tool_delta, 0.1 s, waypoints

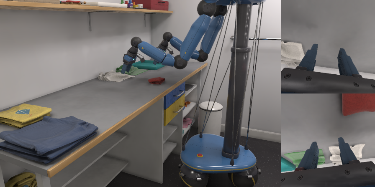R 120 333 1961, -38 91 17, -41 -1 -91, 48. L -114 347 1705, -37 91 20, -48 0 -88, 50. Base. Camera 1273, -1 29 96, 100 2 0

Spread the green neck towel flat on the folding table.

R483461506503499504500 L496489502499500498500 B500500500
